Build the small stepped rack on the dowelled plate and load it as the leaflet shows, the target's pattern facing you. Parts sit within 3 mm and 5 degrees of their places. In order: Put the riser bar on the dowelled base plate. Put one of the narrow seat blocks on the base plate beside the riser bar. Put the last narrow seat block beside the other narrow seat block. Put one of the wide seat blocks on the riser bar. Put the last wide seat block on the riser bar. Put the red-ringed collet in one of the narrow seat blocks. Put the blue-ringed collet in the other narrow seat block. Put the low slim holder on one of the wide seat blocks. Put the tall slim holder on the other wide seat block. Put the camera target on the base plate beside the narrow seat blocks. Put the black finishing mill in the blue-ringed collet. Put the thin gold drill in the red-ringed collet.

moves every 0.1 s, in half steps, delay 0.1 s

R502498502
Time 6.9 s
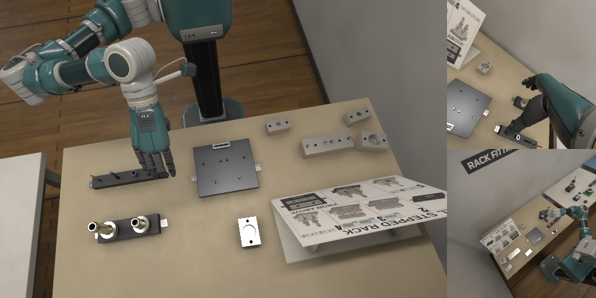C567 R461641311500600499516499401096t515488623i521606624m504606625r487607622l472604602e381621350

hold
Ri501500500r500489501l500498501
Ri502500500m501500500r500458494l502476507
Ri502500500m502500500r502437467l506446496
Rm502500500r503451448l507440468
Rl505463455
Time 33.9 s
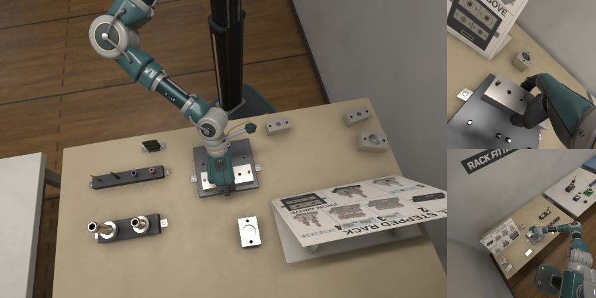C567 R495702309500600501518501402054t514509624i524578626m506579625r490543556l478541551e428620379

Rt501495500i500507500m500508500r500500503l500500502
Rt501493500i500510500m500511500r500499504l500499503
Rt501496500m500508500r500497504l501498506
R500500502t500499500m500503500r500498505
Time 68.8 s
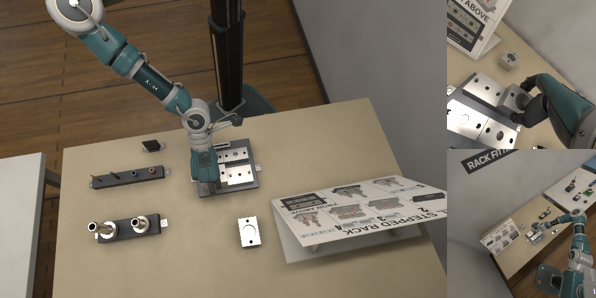C567 R485689308498600500518500402050t516513625i524578625m507578625r490543556l478542550e425589366

R499512504
hold
hold
Rt501521497i499490499m499489498
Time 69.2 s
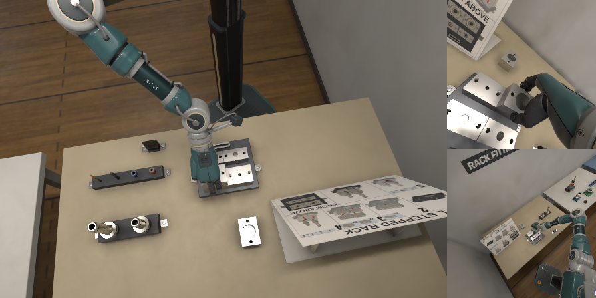C567 R485689308498600500518500402050t516513625i524578625m507578625r490543556l478542550e425589366

R499508504t500501500i500500501m500500501
Rt500499500i500501500m500501500
Rt500499500i500502500m500502500
R501502504t500499500
Rt500498500i500503500m500502500
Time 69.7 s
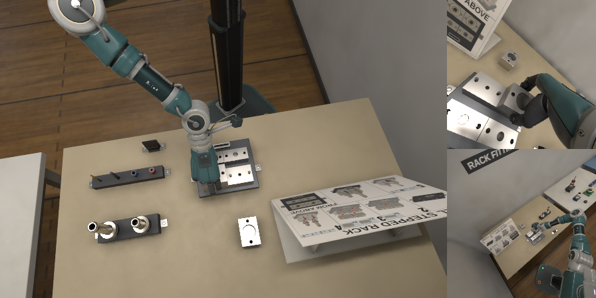C567 R485690308498600500518500402054t516510625i524580626m507580625r490543556l478542550e425590366

Rt500493500i500507500m500508500r500498503l500499503
Rt499492500i500509500m500511500r500497504
Rt499495500m500507500r500498507l501498506
Rl501499503
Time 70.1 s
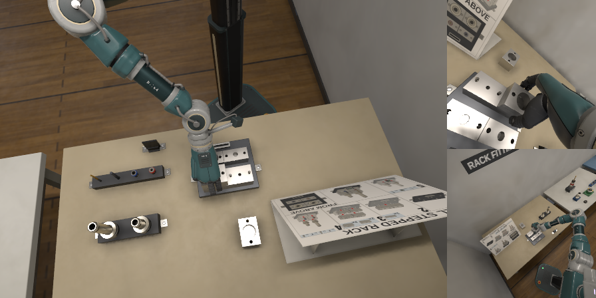C567 R485690308498600500518500402068t516505625i524587626m507587625r490541559l478541553e426590366

R499490504t500495500i499506500m500505500r500500504
R499478504l500500502
R500464502r500500502
R502458502
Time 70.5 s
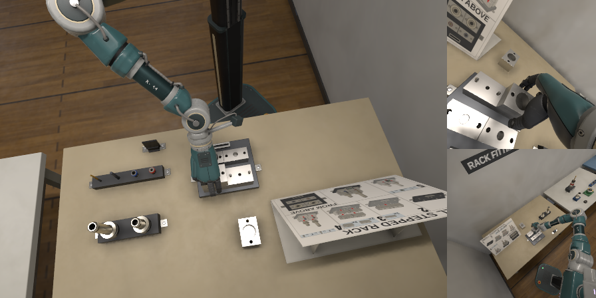C567 R485688308498600500518501402080t515499625i524594626m507594625r490540564l479540556e425588367

R506452501500490500500l500500502
R512450502500478500500
R522454499500468500500
R533464498500462500500
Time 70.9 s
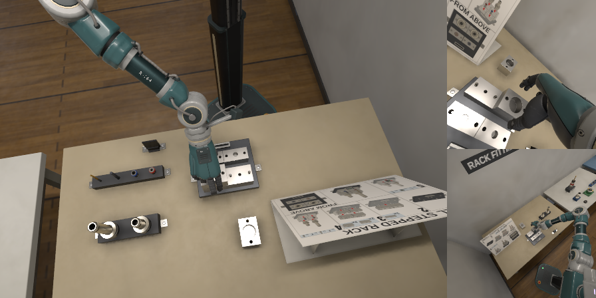C567 R486679308498600500525500403082t515498625i523595626m507595625r490540566l478539559e423582367

R541474496500458498500
R545482494500458498500
R547490494498458498500
R549496497500458500500
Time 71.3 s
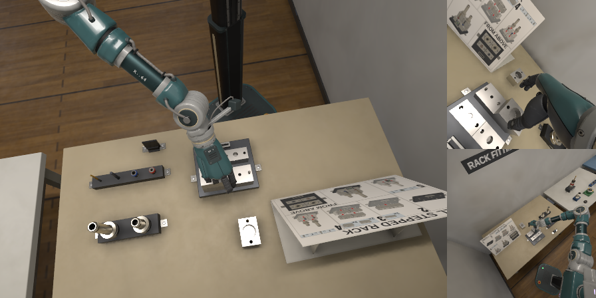C567 R493674307498600500550501413082t515498625i523595626m507595625r490540566l478540559e424581367

R547500496500458500500
R549502495500458498500
R547506496498458498500
R549506497498458500500
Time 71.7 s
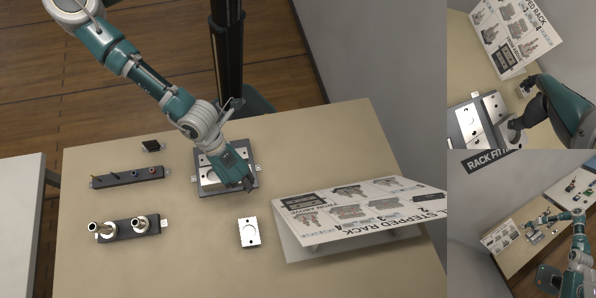C567 R503674305499600500573501431082t515498625i523595626m507595625r490540566l478540559e426588365

R549506497500456500500
R549506497500456500500
R547508496500458498500e537540481
R545508496500462498500
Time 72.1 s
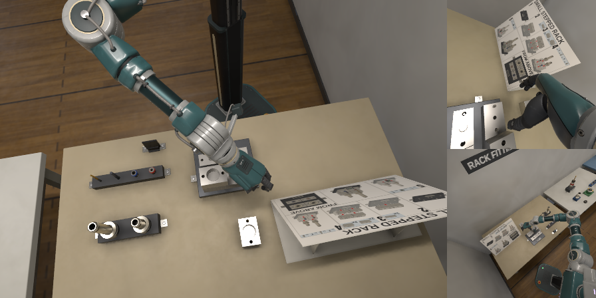C567 R512675304499600500590501456082t515498625i523595626m507595625r490540566l478540559e432597362

R545508496500470500500
R541508498498480500500
R526504500
R510502503500498500500
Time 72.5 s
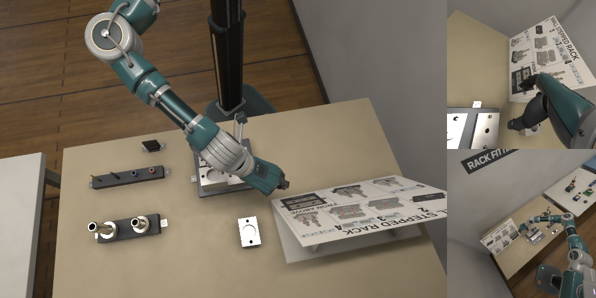C567 R521677302500600500597500476082t515498625i523595626m507595625r490540566l478540559e440604358

hold
hold
hold
B500498500
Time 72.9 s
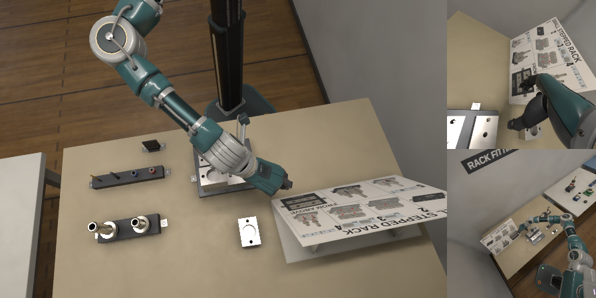C567 R522678302500600500597500477082t515498625i523595626m507595625r490540566l478540559e441605358

B502492500
B503482500
B505472500
B507464500
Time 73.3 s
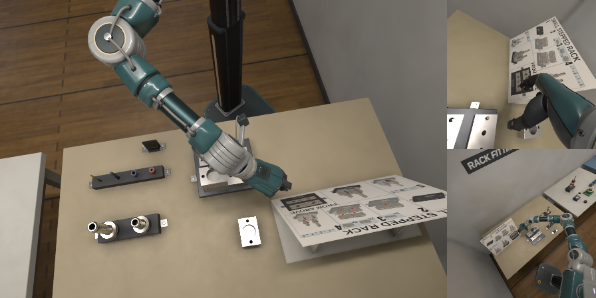C567 R521677300500600499597500477082t515498625i523595626m507595625r490540566l478540559e439605356

B508459499
B508457499
R503496505 B508456499
B508458500
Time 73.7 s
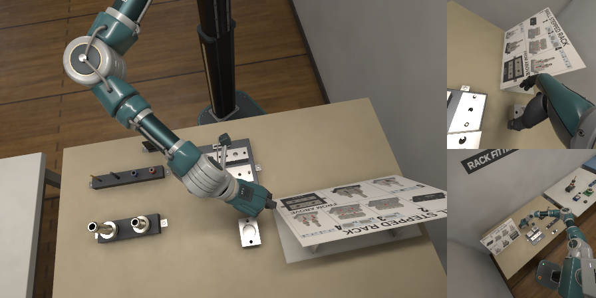C567 R510678287500600500597500477082t515498625i523595626m507595625r490540566l478540559e429605344

B508462500
B506468500
B505476500
B503485500
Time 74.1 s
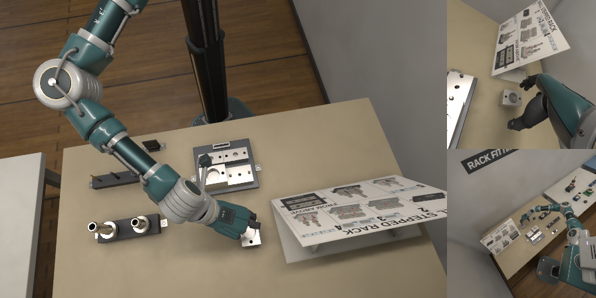C567 R500678275500600500597500477082t515498625i523595626m507595625r490540566l478540559e418605331

hold
hold
hold
hold
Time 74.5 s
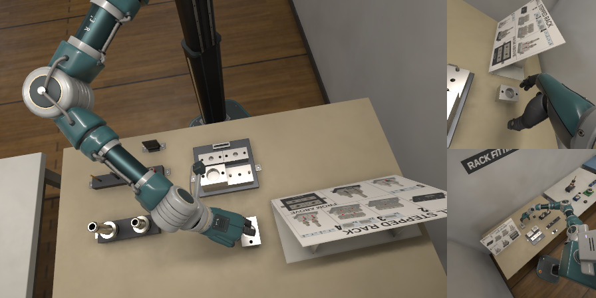C567 R498678272500600500597500477082t515498625i523595626m507595625r490540566l478540559e416605328

hold
hold
hold
hold
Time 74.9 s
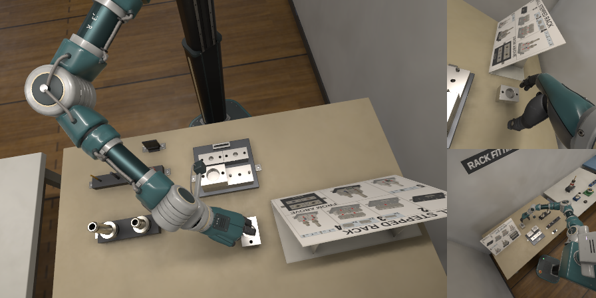C567 R497678272500600500597500477082t515498625i523595626m507595625r490540566l478540559e416605328

R512506502500494500500
R524518499500486500500
R539530497500474500500
R543534496500466500500
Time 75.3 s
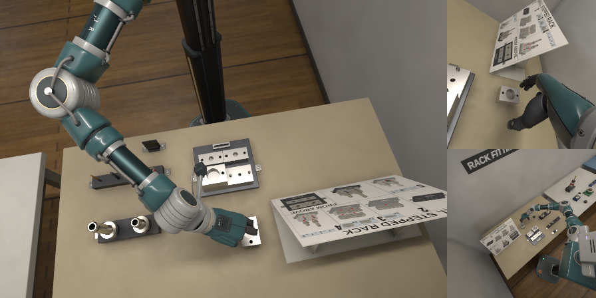C567 R499680272500600500598500481082t515498625i523595626m507595625r490540566l478540559e419607327

R545540496500462500500
R543540496498462500500
R534538501498470500500
R522532501500478500500
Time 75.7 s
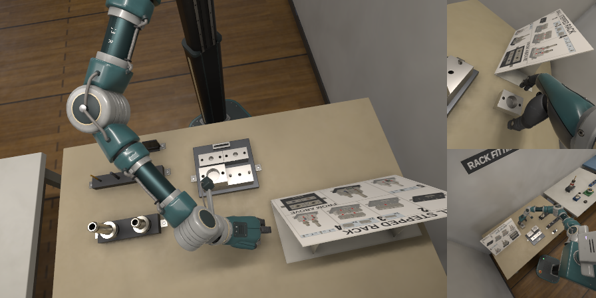C567 R508688270500600500600500506082t515498625i523595626m507595625r490540566l478540559e433616324

R510524501
R504516503
hold
hold
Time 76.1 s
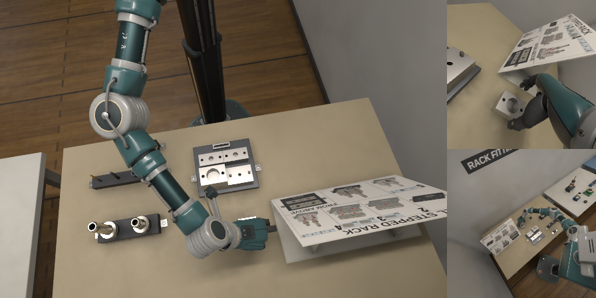C567 R511693270500600500599500516082t515498625i523595626m507595625r490540566l478540559e440620324

hold
hold
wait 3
R500510502t500504500i500497500m500495500
R500522502
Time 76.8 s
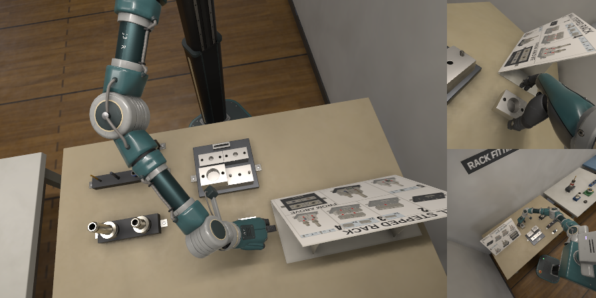C567 R511694270500600500599500515082t515498625i523595626m507595625r490540566l478540559e440620324

R500540502498498500500t500504500m500495500
R500548502t500503500i500497500m500495500
R500544502t500503500m500495500
R499530504t499503500i500497500m500495500
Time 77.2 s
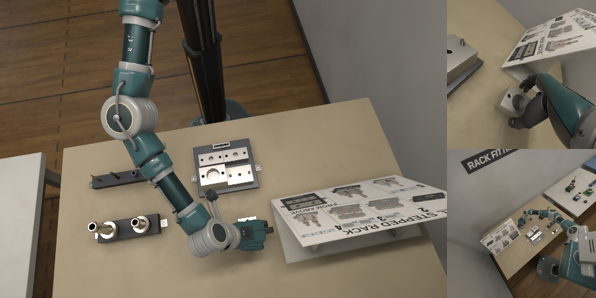C567 R511702269500600500599500516071t516503625i523591626m507588625r490540566l478540559e444623325

R499514504t499503500i500497500m500495500
Rt500503500m500495500
Rt500503500i500497500m500495500
Rt500503500i500497500m500499500
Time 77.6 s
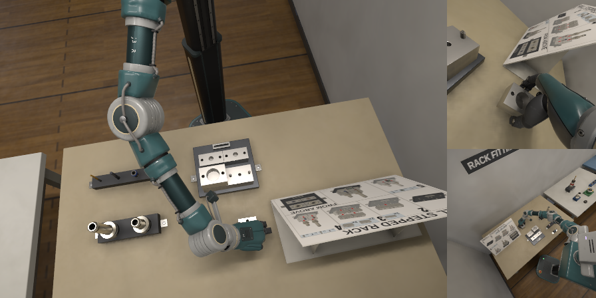C567 R511705269500600500599500516063t515507625i523587626m506582625r490540566l478540559e447625326

Rt500504500
Ri500497500
Rt500504500i500497500
Rt500504500i500496500
Rt500504500i500496500
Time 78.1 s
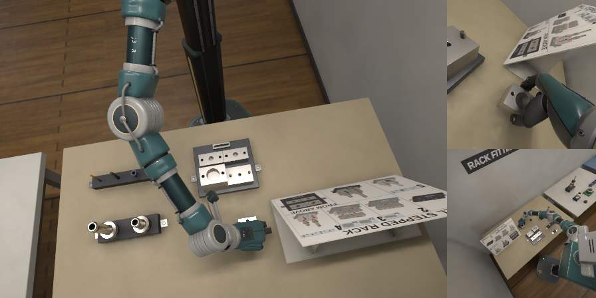C567 R511705269500600499599500516056t515511625i523583626m506582626r490540566l478540559e447625326

Rt500504500i500496500
Rt500506499i500497499m500496499
Rt501521496i499490498m500488497r500500498l501500498
Rt503535491i499483497m499482495r500500497
Rt503537490i499481497m499481495l501500497
Rt503538489i499479497m499479495r500500497
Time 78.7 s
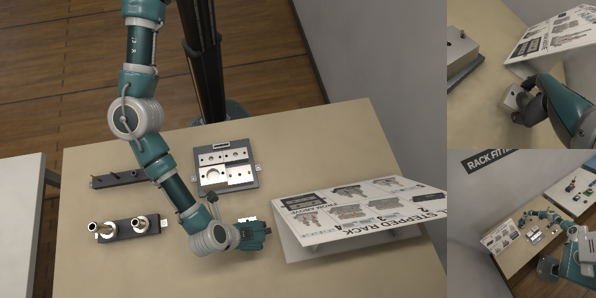C567 R511705269500600499599500516050t515515624i524580625m506580625r490540564l479540557e447625326

Rr500500497l500500498
Rr500500497l500500498
Rt504539488i498480496r500500497l500501498
R499496504
